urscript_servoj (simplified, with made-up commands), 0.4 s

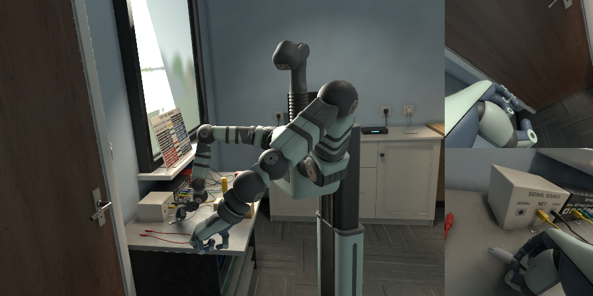R joints 103 28 12 98 34 39 67, 515 -395 10, 48 12 -87, 22 -98 -1, 0, tips 15 30 90, 16 44 91, 5 37 53, -8 36 47. L joints 169 34 -23 107 -7 -26 -39, 477 382 306, -3 -17 -99, -99 16 0, 13, tips 14 -21 91, 14 -58 92, 6 -37 62, -8 -34 56. Torso joints 734. Base. Camera 577 1074 739, -20 -95 -25, -97 23 -8
right: servoj([1.7964, 0.4854, 0.2075, 1.7133, 0.5943, 0.6885, 1.1764])
right: rq_move(255)
right: set_thumb([0.015, 0.030, 0.090])
right: set_index([0.016, 0.044, 0.091])
right: set_middle([0.005, 0.037, 0.053])
right: set_ring([-0.008, 0.036, 0.047])
left: servoj([2.9538, 0.5921, -0.3975, 1.8760, -0.1222, -0.4468, -0.6771])
left: rq_move(212)
left: set_thumb([0.014, -0.021, 0.091])
left: set_index([0.014, -0.058, 0.092])
left: set_middle([0.006, -0.037, 0.062])
left: set_ring([-0.008, -0.034, 0.056])
set_torso([0.734])
set_base([0.000, 0.000, 0.0000])

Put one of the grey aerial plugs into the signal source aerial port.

right: servoj([1.7732, 0.4733, 0.3890, 1.6074, 0.9861, 0.4393, 1.5450])
right: set_thumb([0.016, 0.037, 0.087])
right: set_index([0.017, 0.038, 0.088])
right: set_middle([0.005, 0.037, 0.054])
left: rq_move(211)
left: set_middle([0.006, -0.036, 0.062])
left: set_ring([-0.009, -0.034, 0.056])
